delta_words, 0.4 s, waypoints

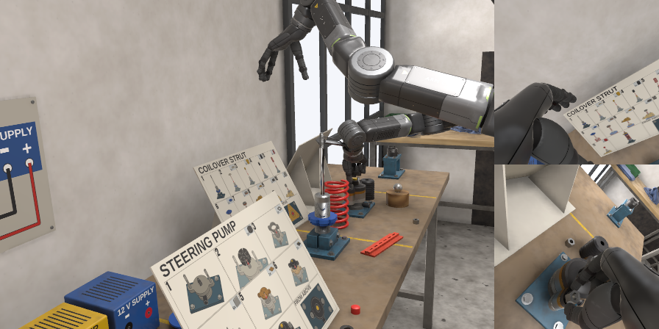R 334 458 1565, 0 100 0, 29 0 96, 10, tips 13 29 124, 16 62 125, 7 45 63, -10 42 56, -22 42 51. L 102 65 1317, 0 100 0, 88 0 -47, 96, tips 15 12 123, 21 -106 124, 4 -106 125, -13 -107 122, -28 -104 102. Base. Camera 567, -1 23 97, 100 5 0

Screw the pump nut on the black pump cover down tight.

R right 2 down 1 near 1 ccw 55 open 2t502498500i500504500m500499505r500500505l501498505 L right 1 B500500500
